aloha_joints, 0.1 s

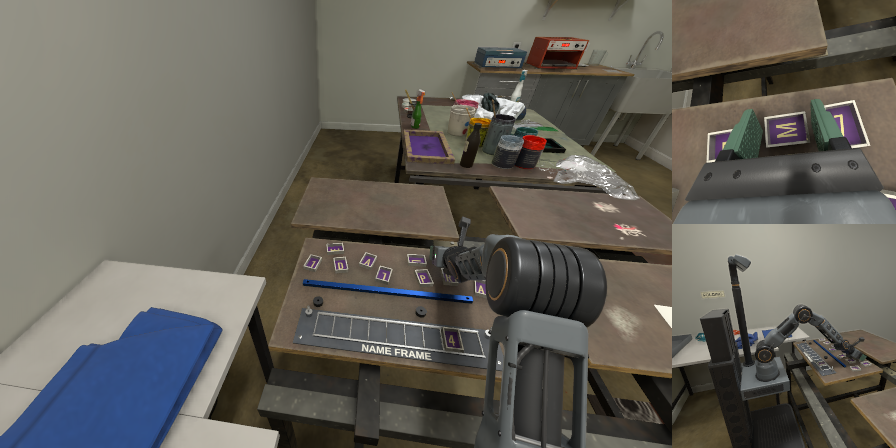R joints 7 41 96 -31 -14 -154, 698 -52 31, 82 3 -58, 3 -100 0, 61. Torso joints 386. Base. Head 9 37. Camera 26 179 628, 78 12 -61, 15 -99 0
[0.117, 0.717, 1.679, -0.548, -0.240, -2.692, 0.65, 0.386, 0.000, 0.000, 0.000, 0.150, 0.654]

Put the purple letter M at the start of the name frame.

[0.116, 0.722, 1.679, -0.533, -0.244, -2.708, 0.65, 0.386, 0.000, 0.000, 0.000, 0.148, 0.656]
